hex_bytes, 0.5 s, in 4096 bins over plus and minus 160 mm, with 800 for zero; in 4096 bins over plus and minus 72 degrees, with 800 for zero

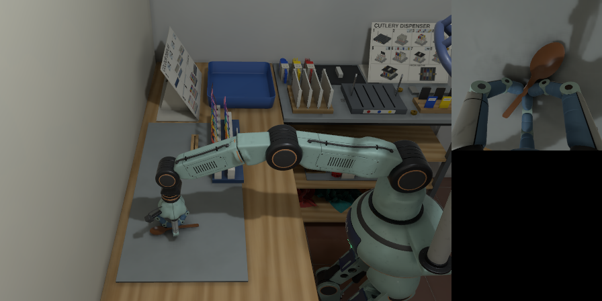R -153 1115 897, 1 100 -5, -24 5 97, 8, tips 0 -14 132, 8 6 131, -9 6 131. Base. Camera 1973, 1 65 76, 100 -2 0

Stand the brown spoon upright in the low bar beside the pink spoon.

8027F36ED800800800FFF800800800800800800800800800800800800
